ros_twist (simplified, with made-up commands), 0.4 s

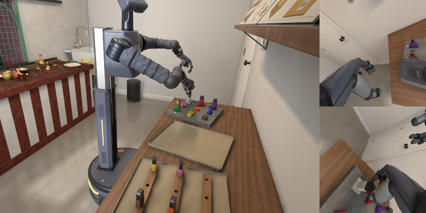R 472 214 96, 41 -15 -90, 33 94 -1, 18, tips 16 23 124, 16 66 126, 7 45 63, -10 43 56, -22 42 51. L 418 330 242, 0 0 -100, -92 -38 0, 51, tips 15 -13 124, 24 -79 125, 6 -80 125, -10 -40 66, -21 -39 60. Base. Camera 464 -1286 597, -13 91 -39, 98 17 5

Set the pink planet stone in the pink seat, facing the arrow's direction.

right_twist: {linear: {x: 0.004, y: -0.013, z: 0.085}, angular: {x: -0.01, y: 0.00, z: 0.01}}
right_gripper: {position: 0.034}
right_thumb: {thumb_x: -0.003, thumb_y: -0.021, thumb_z: 0.000}
right_index: {index_x: -0.003, index_y: 0.030, index_z: -0.003}
right_middle: {middle_x: 0.000, middle_y: -0.003, middle_z: 0.019}
right_ring: {ring_x: 0.001, ring_y: -0.001, ring_z: 0.014}
right_little: {little_x: 0.000, little_y: -0.004, little_z: 0.010}
left_twist: {linear: {x: 0.000, y: 0.000, z: 0.000}, angular: {x: 0.00, y: 0.00, z: 0.00}}
left_gripper: {position: 0.052}
left_thumb: {thumb_x: 0.000, thumb_y: 0.000, thumb_z: 0.000}
left_index: {index_x: 0.000, index_y: 0.000, index_z: 0.000}
left_middle: {middle_x: 0.000, middle_y: 0.000, middle_z: 0.000}
left_ring: {ring_x: 0.000, ring_y: 0.000, ring_z: 0.000}
left_little: {little_x: 0.000, little_y: 0.000, little_z: 0.000}
cmd_vel: {linear: {x: 0.000, y: 0.000}, angular: {z: 0.000}}
